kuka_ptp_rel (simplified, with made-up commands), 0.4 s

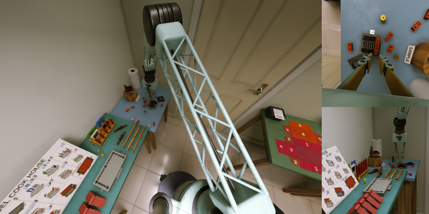R joints -41 66 84 0 31 40, 703 583 59, 0 0 -100, -1 100 0, 25. Torso joints 255. Camera 47 235 944, 53 20 -82, 35 -94 0

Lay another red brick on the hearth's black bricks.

PTP_REL {A1 -2.83, A2 -1.76, A3 -0.59, A4 -0.37, A5 2.64, A6 7.74}
